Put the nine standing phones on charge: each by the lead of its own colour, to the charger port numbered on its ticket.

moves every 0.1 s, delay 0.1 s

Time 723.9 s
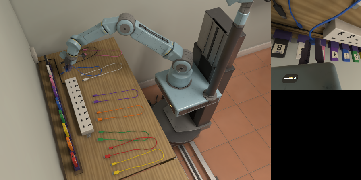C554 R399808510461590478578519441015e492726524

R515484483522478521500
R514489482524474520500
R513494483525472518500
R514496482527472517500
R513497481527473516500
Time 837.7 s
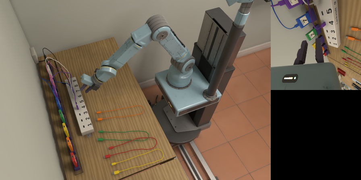C554 R437788450435574484575566498024e532699474

R518510478481531485500
R518512477482531486500e517515457
R518516479483533486500e516518456
R518521478484534486500e513521459
R518525480485534487500e509524462
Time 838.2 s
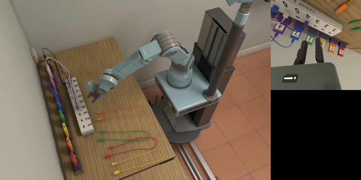C554 R447795438449586491567532433024e541707451

R517530482487532488500e507526465
R515533484489530489500e503527469
R512534488491526491500e499526474
R510532492493520493500e497522481
R507524495496512495500
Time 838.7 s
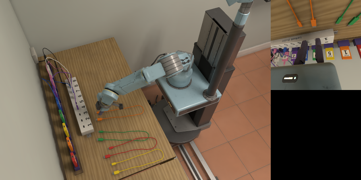C554 R455810430462592495526506404024e542718437

R504516498498507497500
R502508499499504499500
hold
hold
hold
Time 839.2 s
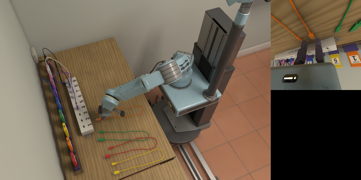C554 R457818428466594496512500401024e541724433

R498502501500499500500
R496506501500498500500
R493511501500497500500
R492515501500496500500
R492514501499497500500
